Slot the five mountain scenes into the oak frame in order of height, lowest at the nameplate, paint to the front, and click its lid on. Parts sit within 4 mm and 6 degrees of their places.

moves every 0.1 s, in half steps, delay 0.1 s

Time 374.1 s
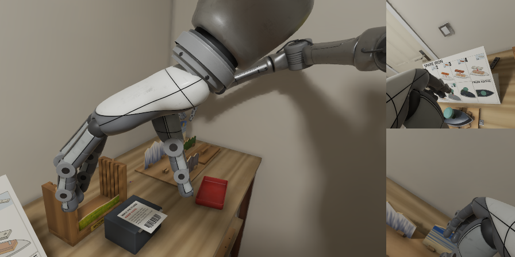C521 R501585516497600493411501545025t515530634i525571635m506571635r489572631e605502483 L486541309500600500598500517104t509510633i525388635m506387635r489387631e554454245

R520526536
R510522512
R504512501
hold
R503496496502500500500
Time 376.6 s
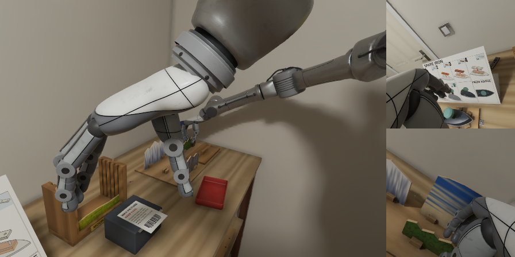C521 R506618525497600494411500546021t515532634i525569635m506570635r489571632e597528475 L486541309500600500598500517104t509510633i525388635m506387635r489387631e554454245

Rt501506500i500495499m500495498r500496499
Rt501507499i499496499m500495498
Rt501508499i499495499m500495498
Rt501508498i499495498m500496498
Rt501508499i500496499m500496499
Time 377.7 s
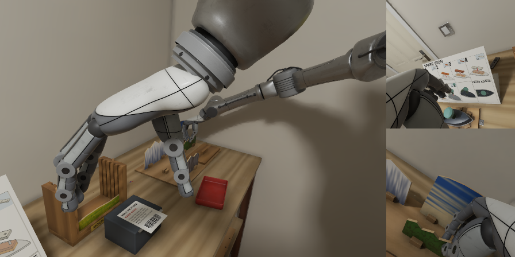C521 R506618525497600494411500546000t518545634i525560633m506560632r489566631e597528475 L486541309500600500598500517104t509510633i525388635m506387635r489387631e554454245

R503474496e499482506
R505460497e504470513
R503444496
R501428492
R498412486
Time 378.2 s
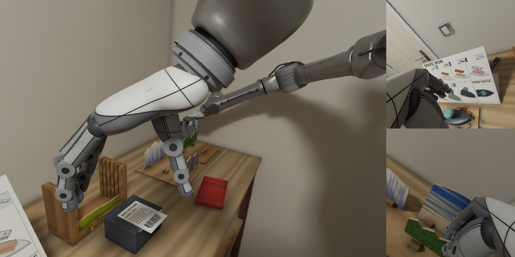C521 R506611525497600494411500546000t518545633i524561633m506560631r489566631e599522478 L486541309500600500598500517104t509510633i525388635m506387635r489387631e554454245

R491404472
R481404454
R469416434498498500500
R461434418
R457454407
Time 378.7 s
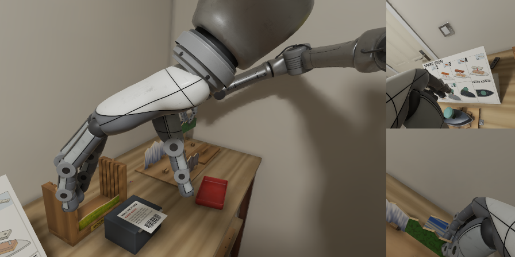C521 R500587514497600494411500545000t518545633i524561633m506560631r489566631e604504483 L486541309500600500598500517104t509510633i525388635m506387635r489387631e554454245

R454468403
R452476401
R452480399
R452482399500498500500
R452482401
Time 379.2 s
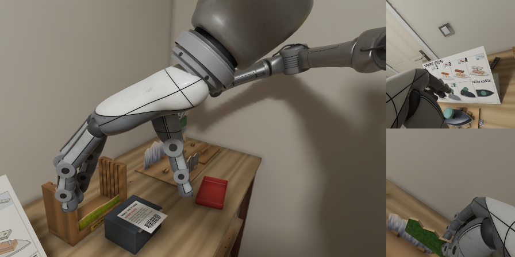C521 R488581492497600494411500545000t518545633i524561633m506560631r489566631e600507481 L486541309500600500598500517104t509510633i525388635m506387635r489387631e554454245

R452482401498498500500
R452482399498498500500
R450482398
R452482401500498500500e435534463
R452482401e432528460
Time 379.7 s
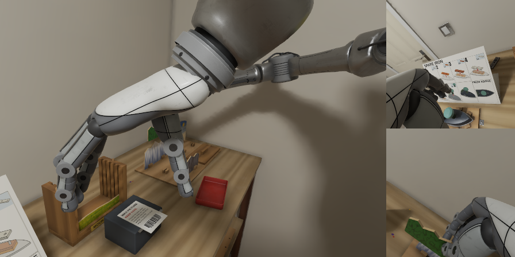C521 R475577466498600494410501544000t518545633i524561633m506560631r489566631e587516475 L486541309500600500598500517104t509510633i525388635m506387635r489387631e554454245

R452482399
R452482399
R452482401500498500500
R450482400
R450482400
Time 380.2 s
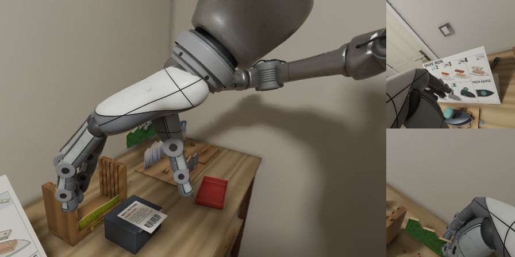C521 R462573441498600494410501543000t518545633i524561633m506560631r489566631e571523464 L486541309500600500598500517104t509510633i525388635m506387635r489387631e554454245

R452482399
R452482401500498500500
R452482401e430500423
R452482399
R454484399
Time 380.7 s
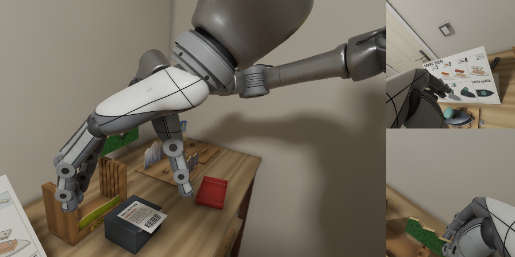C521 R448570415499600493409502542000t518545633i524561633m506560631r489566631e553527446 L486541309500600500598500517104t509510633i525388635m506387635r489387631e554454245

R456492403
R466514425
R478536450
R492540476
R499530494
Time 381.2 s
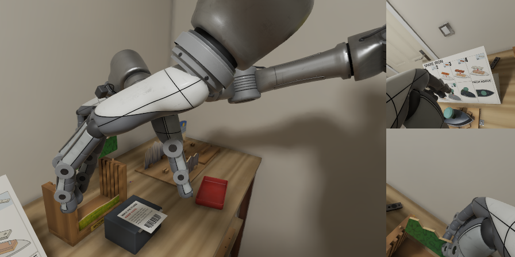C521 R437572394500600494409502542000t518545633i524561633m506560631r489566631e542528428 L486541309500600500598500517104t509510633i525388635m506387635r489387631e554454246

R504516501
hold
hold
hold
R504498499498500500500
